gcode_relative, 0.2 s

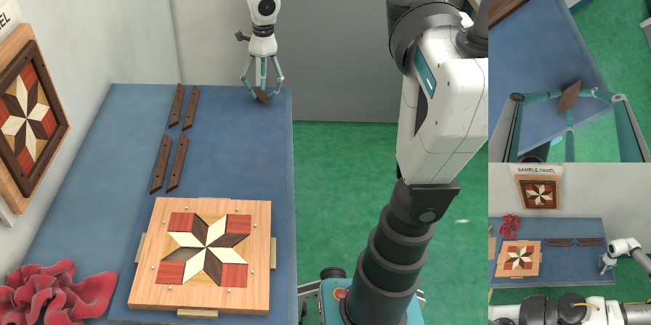R 340 -477 31, 0 0 -100, -88 -48 0, 39, tips 0 -26 199, 22 14 199, -21 13 199. Base. Camera 336 621 799, 4 -72 -70, -100 -4 -2

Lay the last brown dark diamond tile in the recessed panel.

G91 G1 X6.9 Y23.9 Z16.5 A0.0 B0.0 C4.1 S24.2
M100 (index) 0.8 -1.1 -0.4
M100 (middle) 0.1 -0.9 0.2
